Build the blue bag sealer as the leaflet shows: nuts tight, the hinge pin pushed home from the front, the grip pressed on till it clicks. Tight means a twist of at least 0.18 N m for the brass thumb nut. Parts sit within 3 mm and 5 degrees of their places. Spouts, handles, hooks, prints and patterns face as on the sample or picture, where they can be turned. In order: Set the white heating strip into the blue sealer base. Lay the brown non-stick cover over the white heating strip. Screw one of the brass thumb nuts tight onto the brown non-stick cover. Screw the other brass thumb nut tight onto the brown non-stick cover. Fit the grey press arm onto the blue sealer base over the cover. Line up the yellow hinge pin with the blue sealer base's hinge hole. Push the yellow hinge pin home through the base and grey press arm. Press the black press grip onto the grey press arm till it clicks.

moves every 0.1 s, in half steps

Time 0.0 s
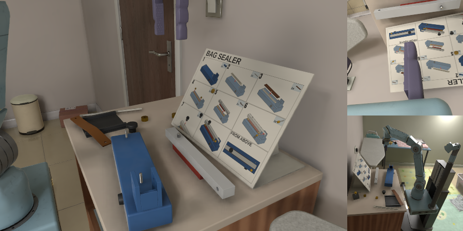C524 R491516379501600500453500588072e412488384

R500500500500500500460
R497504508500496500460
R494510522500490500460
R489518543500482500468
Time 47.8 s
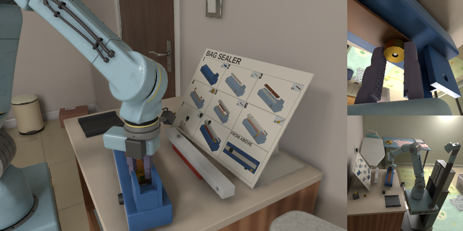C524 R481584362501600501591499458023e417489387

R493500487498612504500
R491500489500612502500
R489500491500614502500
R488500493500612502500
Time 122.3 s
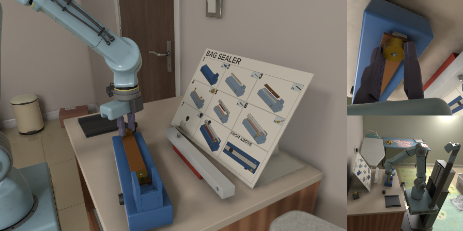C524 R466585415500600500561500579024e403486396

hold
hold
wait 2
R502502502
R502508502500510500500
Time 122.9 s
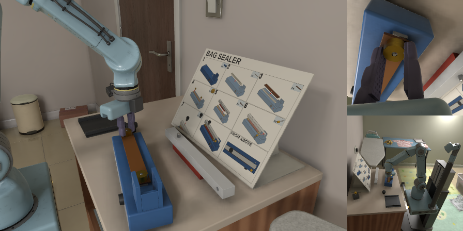C524 R466585415500600500561500579024e403486396

R502518500500522500500
R502520498500548500500
R504520496500576500500
R504520494500592500500
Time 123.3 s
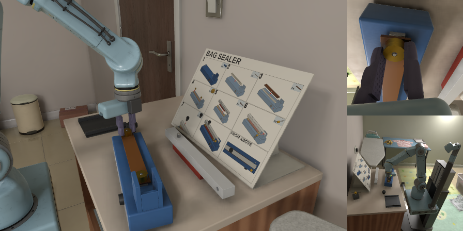C524 R466585414500600500584500554024e403486397

R503520492500594500500
R502520496500566500500
hold
hold
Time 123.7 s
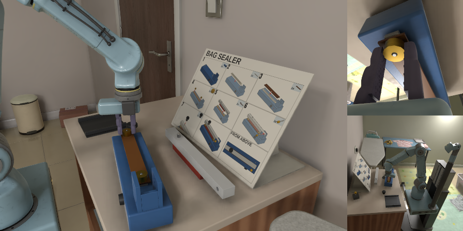C524 R467585413499600500599501512024e403486397

R500520502
R500520502500504498500
R500520500500508498500
R500520500500514500500
R500520498500530500500
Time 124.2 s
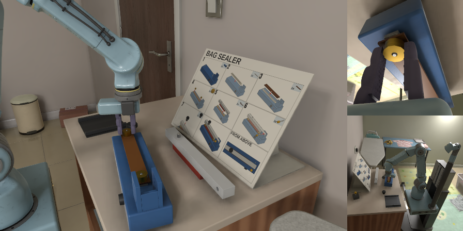C524 R467585413500600500600500508024e403486397

R500520496500548500500
R500520496500556500500
R498520496500556500500
R498520498498538500500
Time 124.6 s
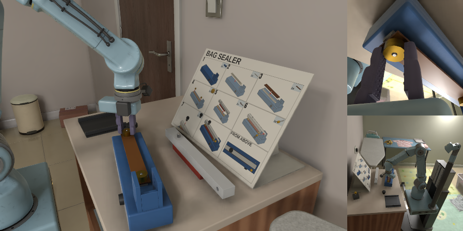C524 R467585412500600501596501472024e403486398

R500520500498516500500
hold
R500520502500504498500
hold
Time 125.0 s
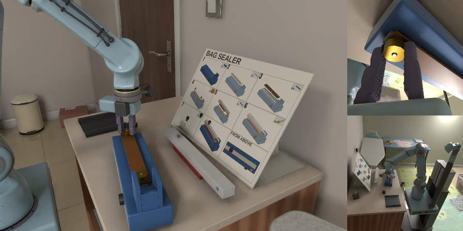C524 R467585412500600501594500466024e403486397

hold
R500510502
R500502500
R500500500
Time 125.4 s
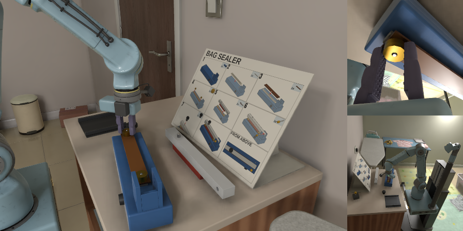C524 R467585412500600501594500466024e402486397

hold
hold
R500500502500502500510
R500500502500502500508
hold
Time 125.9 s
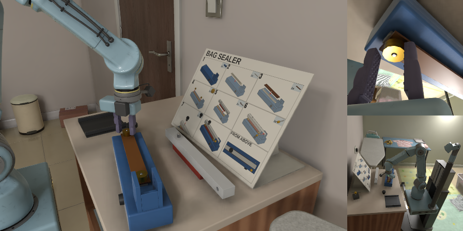C524 R467585412500600501594500465034e402486397

hold
R500500500
R502500500
hold
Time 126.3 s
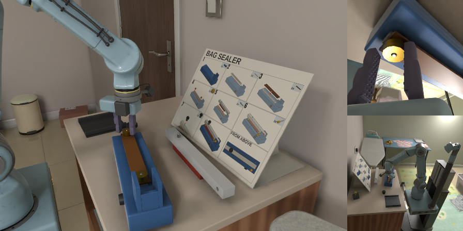C524 R467585412500600501594500465032e402486397

R502500500
hold
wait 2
R500486500500498500509
R500470498500492500500
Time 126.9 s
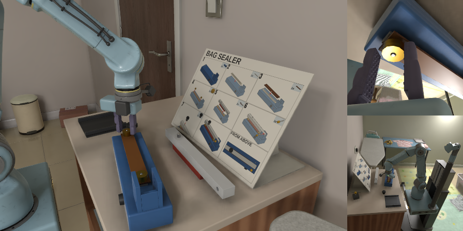C524 R467584412500600501594500465032e402486397

R502466498500470500500
R508470497500446500500
R519476493500428500500
R525484490500418500500
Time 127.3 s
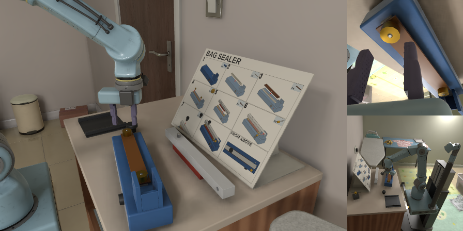C524 R469577411500600501600500501041e400485395

R529494488500416500500
R529500486500414500500
R527504488500412500500
R527504488500408500500
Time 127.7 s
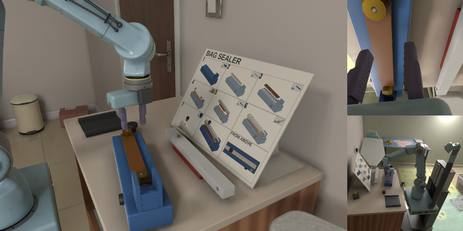C524 R475576408500600500579500561041e405486396

R527504488500408500500
R527504488502410500500
R525504490502410500500
R525502490500406500500
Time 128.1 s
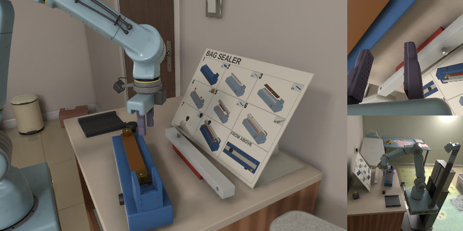C524 R481577405500600501522499598041e410487395

R527504488500404500500
R527504488502404498500
R527504488502404498500
R527506488500404500500
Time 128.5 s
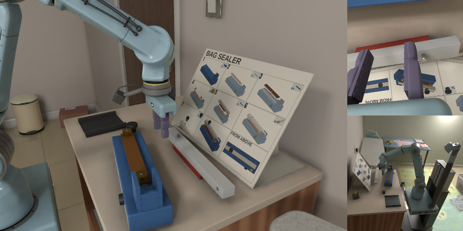C524 R487578403500600501451500587041e415489394

R529506488500404500500
R529506486502404500500
R529506486502404500500
R531508486500404498500
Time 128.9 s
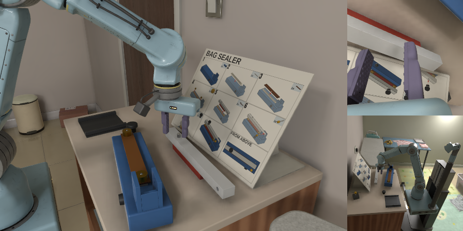C524 R493579400499600500406499533041e421491391

R531510486500408498500
R529512486502418500500
R525516490502432500500
R517516493500452500500
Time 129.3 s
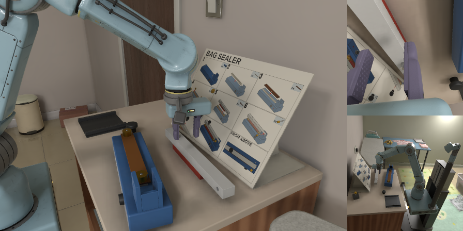C524 R499582397500600500404500472041e427494388

R506512496500472500500
R502504500500488500500
hold
R500500500
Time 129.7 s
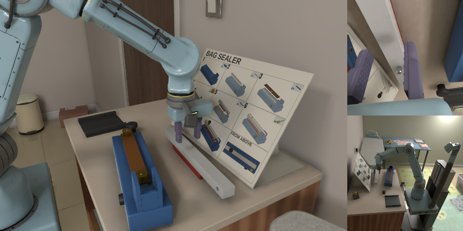C524 R500583397500600500408500460041e429495387

hold
hold
R504514506
R505528510502500498500
R505538512
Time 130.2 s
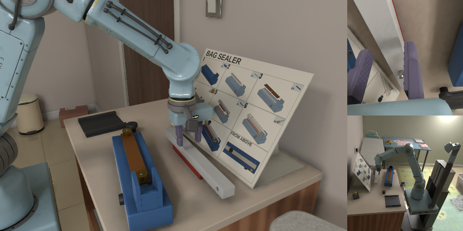C524 R501587398500600501408500460041e431495388

R503540508
R506534506
R506526504
hold
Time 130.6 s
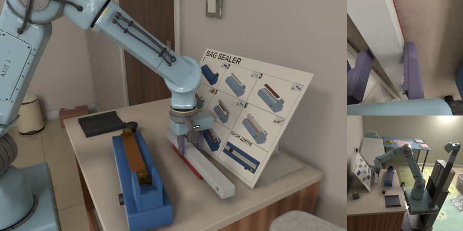C524 R502594399500600501408501460041e435498388

R502504500
R500500500
hold
R500500500500500500460
hold
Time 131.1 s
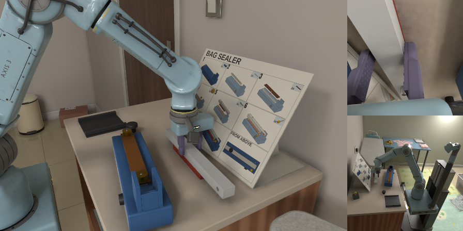C524 R502594399500600501408501460033e435498388

hold
hold
hold
hold
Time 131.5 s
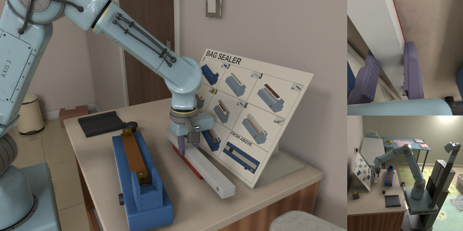C524 R502594399500600501408501460029e435498388

R500498500
R500484500
R500466500
R494444498500502498500
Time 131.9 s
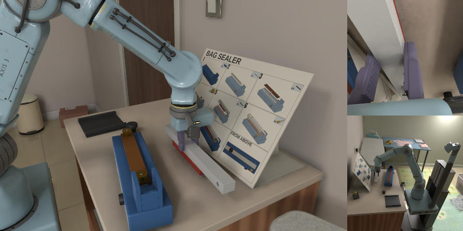C524 R502589399500600501408501460029e433497388

R488426495
R472420492500504496500
R459428489500506496500
R441442484502508496500
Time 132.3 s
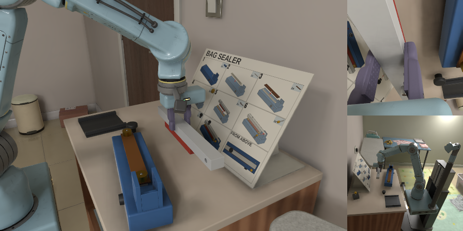C524 R495573397503600501407504463029e421491387

R431458479502508496500
R423472477502506496500
R419482476500506496500
R419490476500506496500
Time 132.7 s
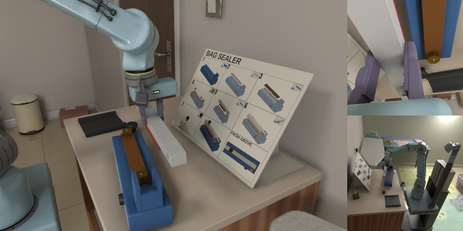C524 R478568392507600503405507468029e402485386

R425496479500504496500
R447506484500504498500
R469512492
R486510495
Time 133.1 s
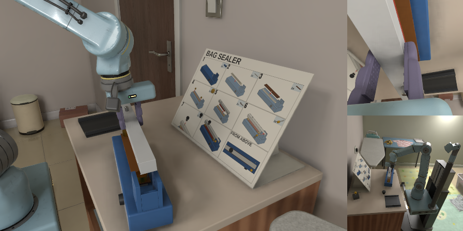C524 R468570389508600503405508471029e390483386

hold
hold
hold
R502504498503500490500
R502508496505500482500
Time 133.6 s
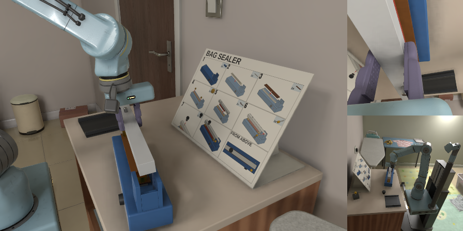C524 R468570389511599503405511471029e389483385

R500510494505502482500
R500512496505502486500
R498510498503500492500
R496510498500498498500
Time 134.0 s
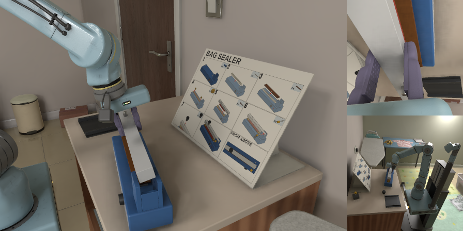C524 R467573388520598507406521472029e386483385

R498510500497500510500
R500510500492500522500
R502512500492500524500
R502514498495500520500
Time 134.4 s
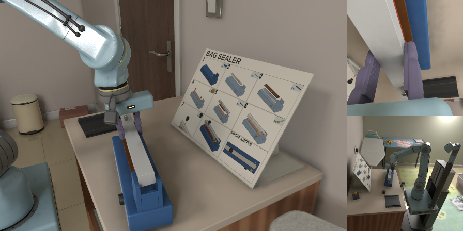C524 R467576388508600503405509471029e393483385

R502514496495500514500
R502512494497500508500
R502508494
R502506494
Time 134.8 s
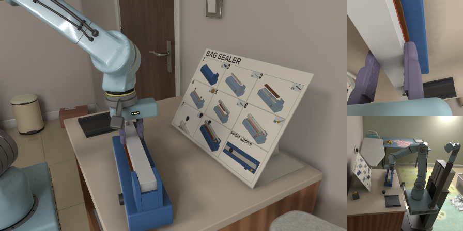C524 R468578387501600501404501471029e398484385

R502504494
hold
hold
R500498500
hold
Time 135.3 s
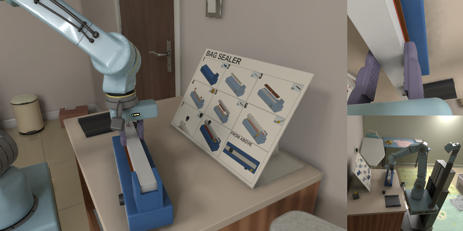C524 R468579387501600501404501471029e399484385

hold
hold
R500500498500500500510
R500500498500500500509
hold
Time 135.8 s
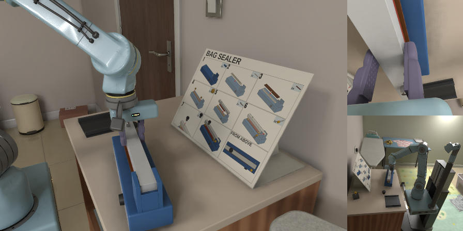C524 R468579387501600501404501471036e399484385

hold
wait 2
R498502498
R498502496
R498500498
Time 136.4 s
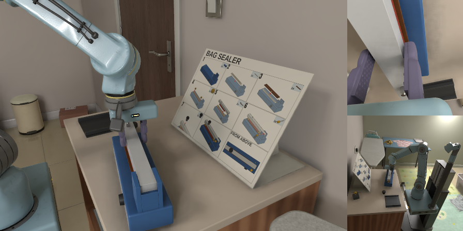C524 R468579387501600501404501471038e398484385

hold
hold
R500486500
R500470500
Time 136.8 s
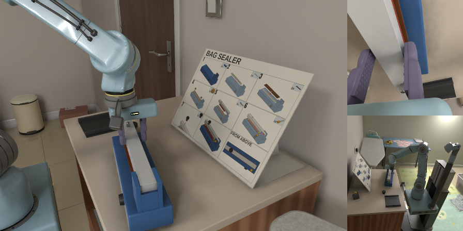C524 R468577387501600501404501471038e398484385

R500450500
R500440500
R500446500
R500462500
